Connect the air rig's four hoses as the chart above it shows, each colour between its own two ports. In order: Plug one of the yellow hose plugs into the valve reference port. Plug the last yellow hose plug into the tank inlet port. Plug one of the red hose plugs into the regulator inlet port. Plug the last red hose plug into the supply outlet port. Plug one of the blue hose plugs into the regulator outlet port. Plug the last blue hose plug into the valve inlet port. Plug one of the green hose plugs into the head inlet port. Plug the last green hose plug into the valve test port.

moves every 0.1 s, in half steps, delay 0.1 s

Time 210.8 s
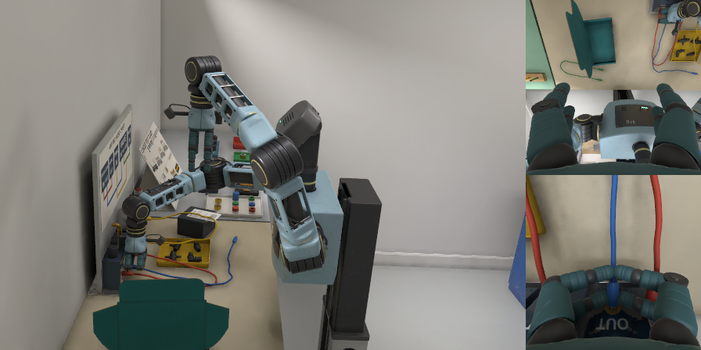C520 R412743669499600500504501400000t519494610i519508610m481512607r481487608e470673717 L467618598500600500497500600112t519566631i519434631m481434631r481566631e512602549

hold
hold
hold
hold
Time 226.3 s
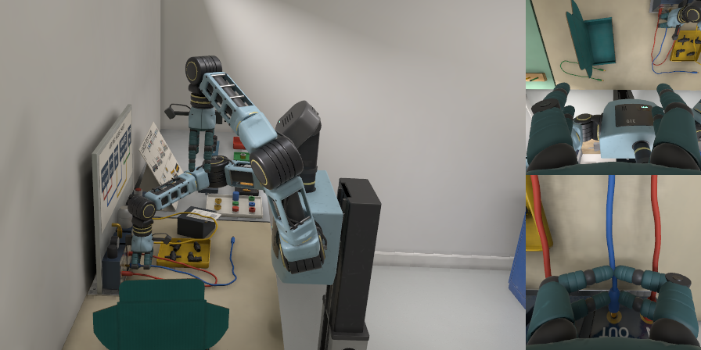C520 R416743670501600500505500400000t519493609i519508609m481512608r481490608e472673721 L468618598500600500497500600112t519566631i519434631m481434631r481566631e513602549

R482500500
R480498500
R475500501
R476500499
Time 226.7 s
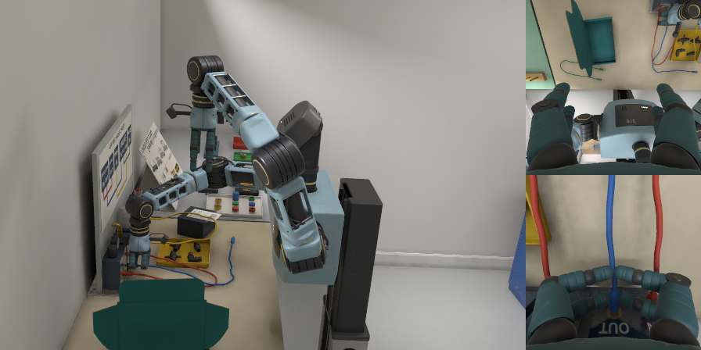C520 R414743670500600500505500400000t519493609i519508609m481512608r481490607e471673719 L468618598500600500497500600112t519566631i519434631m481434631r481566631e513602549

R473498500
R469500499
R469500501
R469502501
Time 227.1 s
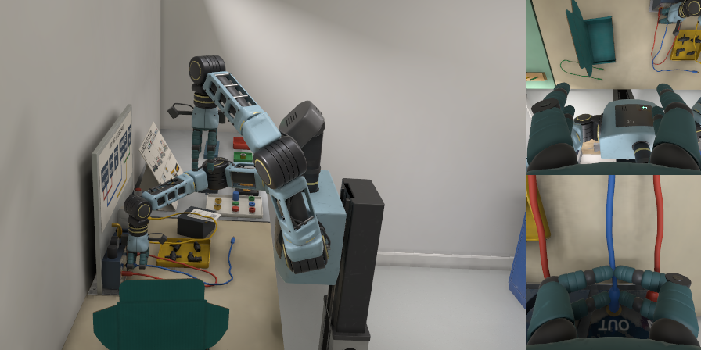C520 R413743670500600500505500400000t519493609i519508609m481512608r481490607e470674717 L470618598499600500497500600112t519566631i519434631m481434631r481566631e513602549

R484500500
R496500501
R504500501
R508500500
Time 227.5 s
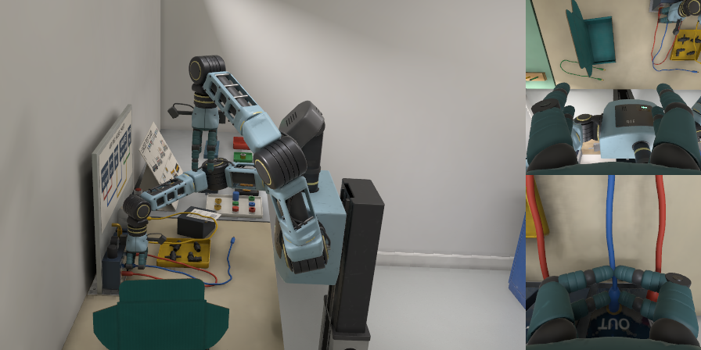C520 R412743670499600500505500400000t519493609i519508609m481512608r481490607e470674717 L469618598500600500497500600112t519566631i519434631m481434631r481566631e513602549

R508498500
R508498500
hold
hold
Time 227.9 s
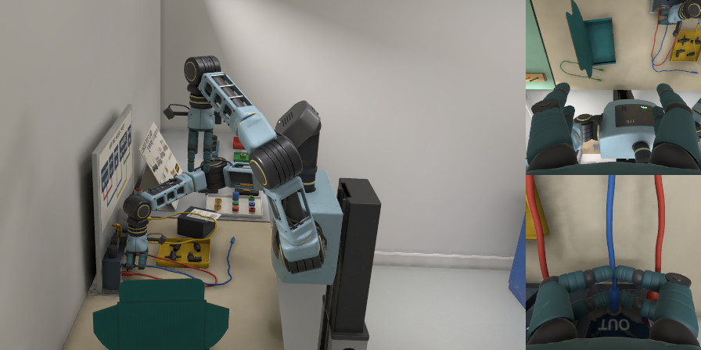C520 R413743670500600500505500400000t519493609i519508609m481512608r481490607e470674718 L467618598500600500497500600112t519566631i519434631m481434631r481566631e513602549

hold
Rt500515484i500478475m500478477r500521478
R506500501t500506493i500488488m500487489r500511490
Rt500494499i500504498m500500498r500498499
Rt500489501i500510501m500506501r500492502
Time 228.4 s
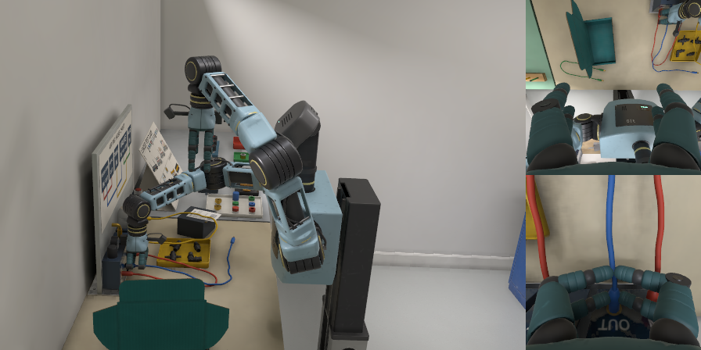C520 R413743670500600500505500400000t519492608i519508608m481513608r481489608e471674719 L467618598500600500497500600112t519566631i519434631m481434631r481566631e513602549

R506500501t500488502i500512502m500506501r500492502
Rm500506502r500492502
Rt500498501i500503501m500503501r500497501
Rt500501500m500501500
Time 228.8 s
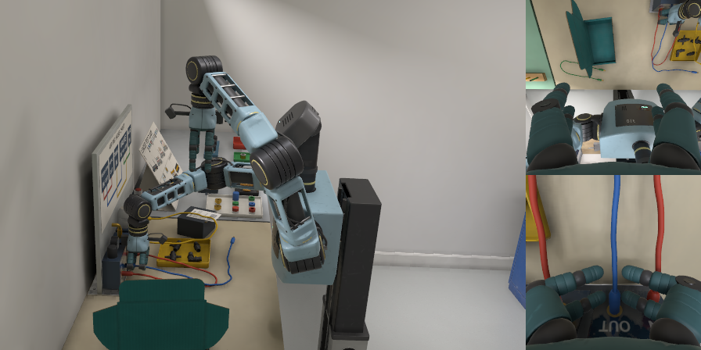C520 R413743670500600500505500400021t519481609i519518609m481518609r481482609e471674719 L468618598500600500497500600112t519566631i519434631m481434631r481566631e513602549

R505488497m500499500r500501500
R509468498
R527444500500504500500e511472523
R550424505500512500500e519464537
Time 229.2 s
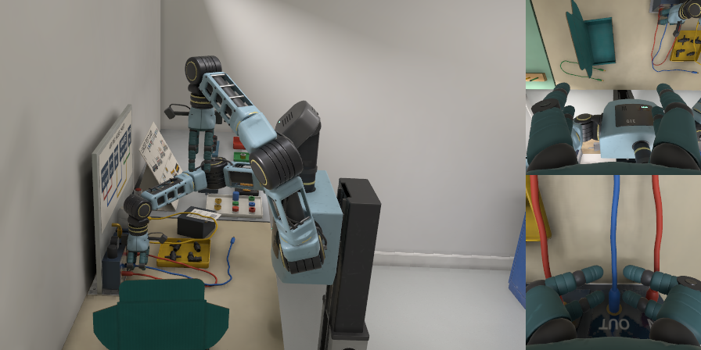C520 R413742670500600500505500400021t519481609i519519609m481519609r481481610e471673719 L468618598500600500497500600112t519566631i519434631m481434631r481566631e513602549

R576420525500528500500e538462562
R598430558500546500500
R609448590498562500500t500497500i500503500m500503500r500497500
R615464609498574498500
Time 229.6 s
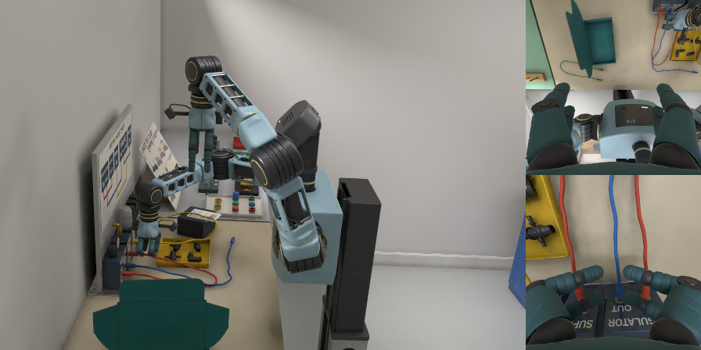C520 R423730673499600500492500400021t519482609i519519609m481519609r481481609e477667729 L468618597500600500497500600112t519566631i519434631m481434631r481566631e513601549

R615476620498578498500
R614484623501580496500
R614490623501580496500
R613492621500580498500
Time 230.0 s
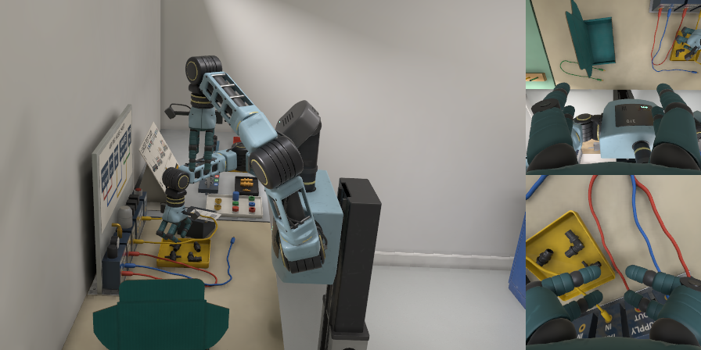C520 R439725689499600499457499410026t519479609i519521609m481521609r481479610e497666746 L468618598500600500497500600112t519566631i519434631m481434631r481566631e513602549

R613500621500578498500
R613508621500578498500
R613520621501580496500e668492508
R611530621503580497500e664492491
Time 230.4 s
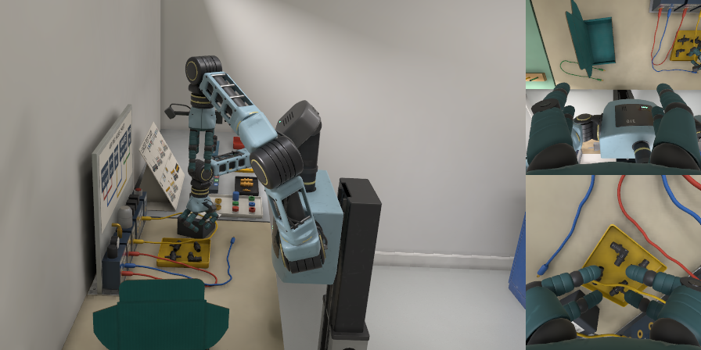C520 R460725712499600499419498441027t519479609i519521609m481521609r481478610e524665754 L468618598500600500497500600112t519566631i519434631m481434631r481566631e513602549

R608542616502578498500e648496477
R603552611502576498500
R588560595500568498500
R572568575500556498500
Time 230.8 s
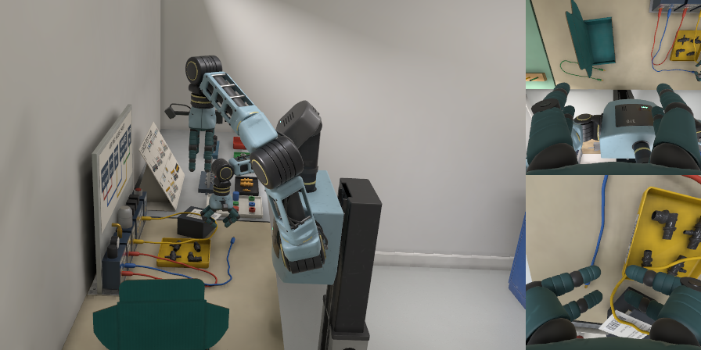C520 R477731732499600500402499481027t519479609i519522609m481521609r481478610e550663751 L468618598500600500497500600112t519566631i519434631m481434631r481566631e513602549

R550568552502540498500
R530562529502524500500
R514546511502512500500
R505526503
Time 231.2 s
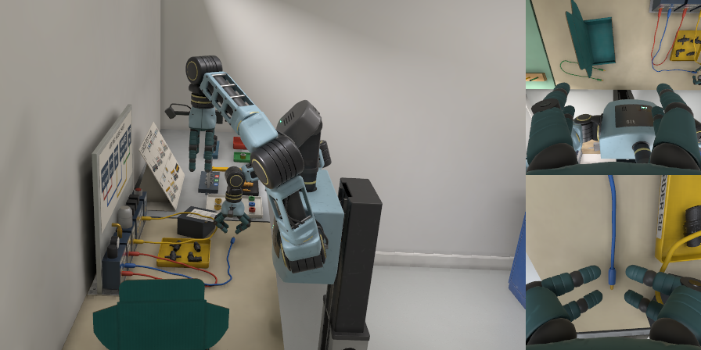C520 R486742742500600499400500508027t519479609i519522609m481521609r481478610e558662748 L468618598500600500497500600112t519566631i519434631m481434631r481566631e513601549

hold
R502502498
hold
hold
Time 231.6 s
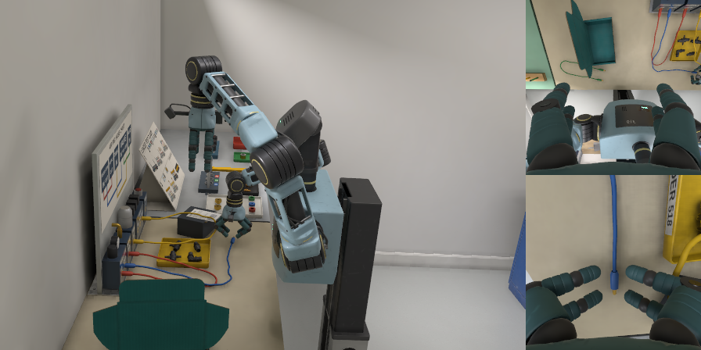C520 R487746743500600500400500510027t519479609i519522609m481521609r481478610e557662749 L468618598500600500497500600112t519566631i519434631m481434631r481566631e513601549

hold
hold
R501498496
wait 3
R500512498500502500500
R500528498e487512505
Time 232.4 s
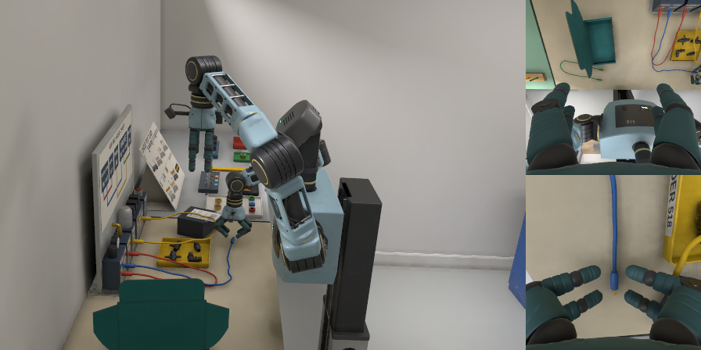C520 R486746742500600500400500510027t519479609i519522609m481521609r481478610e557662749 L468618598500600500497500600112t519566631i519434631m481434631r481566631e513601549

R500542498
R500546498t500505500i500495500m500495500r500505500
R500542498
R500534498t500505500i500495500m500495500r500505500
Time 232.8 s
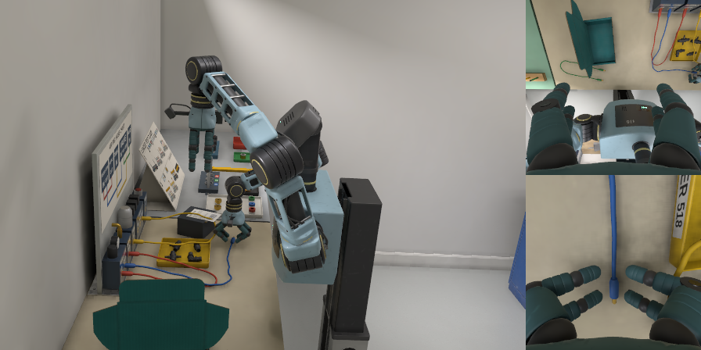C520 R486751743500600500401500511025t519480609i519521609m481521609r481479610e555663750 L468618598500600500497500600112t519566631i519434631m481434631r481566631e513602549

R502520498t500505500i500495500m500495500r500505500
R502510498t500505500i500495500m500495500r500505500
Rt500505500i500495500m500495500r500505500
Rt500505500i500495500
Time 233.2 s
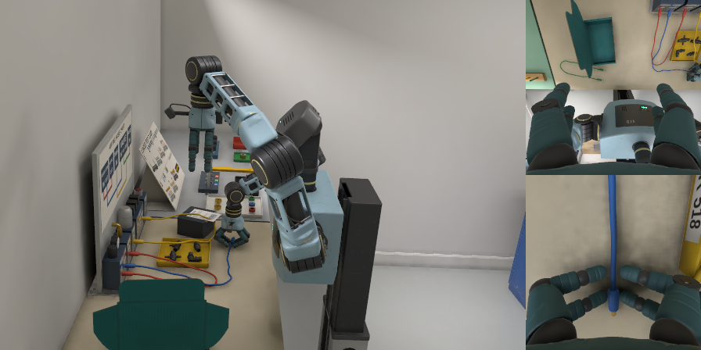C520 R486756742500600500401500511013t519486609i519515609m481516610r481485610e552663751 L468618598500600500497500600112t519566631i519434631m481434631r481566631e513602549

Rt500505500i500495500m500500499r500500499
Rt500505500i500495500m500500499
Rt500505499i500495499
Rt500501499i500498499m500498499r500502499
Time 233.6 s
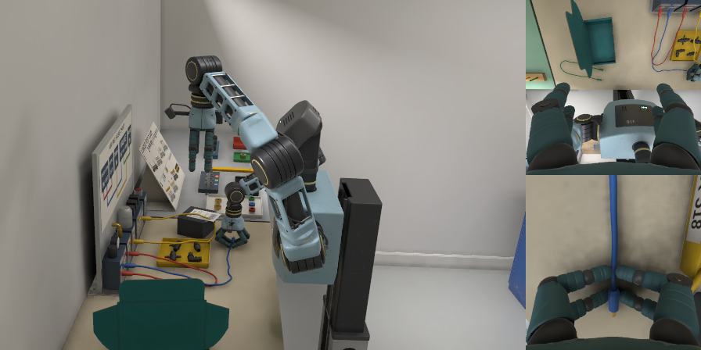C520 R486756742500600500401500511002t519492610i519510610m481514610r481486609e552663751 L468618598500600500497500600112t519566631i519434631m481434631r481566631e513602549

Rt500508493i500487490m500487491r500513491
Rt500514486i500479479m500478481r500522481
Rt500518481i500475470m500475472r500525473
hold
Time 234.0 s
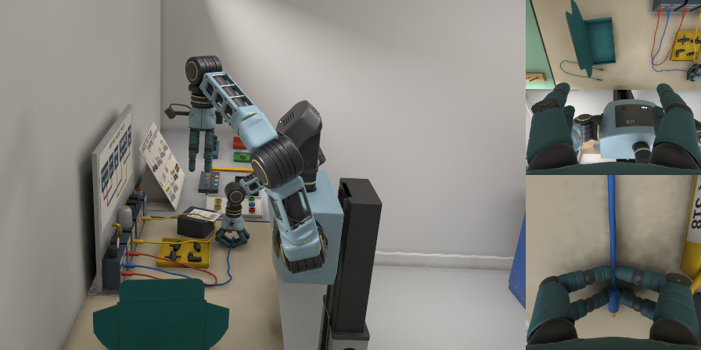C520 R486756742500600500401500511001t519492609i519509609m481513609r481489608e552663751 L468618598500600500497500600112t519566631i519434631m481434631r481566631e513602549

Ri500476472r500523475
hold
R505488497
R511470498m500476473
R517442498
